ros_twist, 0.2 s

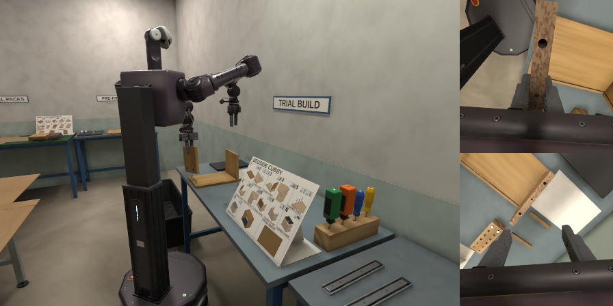R 445 -293 367, 0 0 -100, 100 0 0, 70. L 263 -65 203, -13 -13 -98, 82 -58 -3, 16. Base. Camera -1000 -808 556, 91 34 -24, 35 -94 0

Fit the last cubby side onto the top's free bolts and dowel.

right_twist: {linear: {x: -0.001, y: -0.002, z: 0.000}, angular: {x: 0.00, y: 0.00, z: 0.00}}
right_gripper: {position: 0.070}
left_twist: {linear: {x: -0.054, y: -0.094, z: -0.005}, angular: {x: 0.32, y: -0.32, z: -0.47}}
left_gripper: {position: 0.000}
cmd_vel: {linear: {x: 0.000, y: 0.000}, angular: {z: 0.00}}
